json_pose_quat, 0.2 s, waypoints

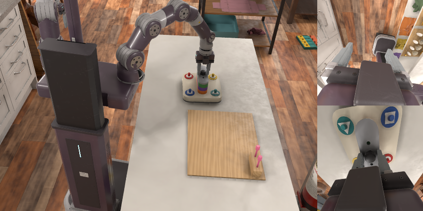R 389 -503 127, 0 0 -100, -24 97 0, 40. L 436 353 287, 0 0 -100, 0 -100 0, 94. Base. Camera -1220 -594 1219, 75 16 -64, 22 -98 1
{"right": {"position": [0.389, -0.503, 0.127], "rotation": [0.000, 0.121, -0.993, 0.000], "gripper": 0.040}, "left": {"position": [0.436, 0.353, 0.287], "rotation": [0.000, 1.000, 0.000, -0.001], "gripper": 0.094}, "base": [0.000, 0.000, 0.000]}

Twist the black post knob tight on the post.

{"right": {"position": [0.389, -0.503, 0.128], "rotation": [0.000, 0.120, -0.993, 0.000], "gripper": 0.046}}
